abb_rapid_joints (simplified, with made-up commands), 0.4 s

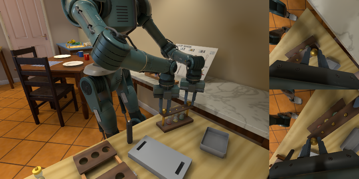R joints 61 29 -100 100 -121 73 -41, 370 -91 110, 1 -2 -100, 87 50 0, 24. L joints 39 9 -58 75 -143 92 150, 456 44 110, -1 1 -100, 99 17 -1, 24. Torso joints 464. Base. Camera 550 -672 483, -46 79 -41, 86 51 -1
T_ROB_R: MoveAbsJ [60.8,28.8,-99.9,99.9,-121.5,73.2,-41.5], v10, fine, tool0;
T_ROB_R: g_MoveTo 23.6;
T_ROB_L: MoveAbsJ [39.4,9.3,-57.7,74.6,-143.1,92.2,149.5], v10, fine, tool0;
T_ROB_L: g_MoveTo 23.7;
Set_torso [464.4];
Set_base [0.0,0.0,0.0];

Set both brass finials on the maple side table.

T_ROB_R: MoveAbsJ [61.4,29.1,-99.9,100.8,-121.3,73.0,-43.8], v20, fine, tool0;
T_ROB_R: g_MoveTo 0.0;
T_ROB_L: MoveAbsJ [39.0,9.4,-56.9,75.8,-143.3,92.6,152.2], v20, fine, tool0;
T_ROB_L: g_MoveTo 0.0;
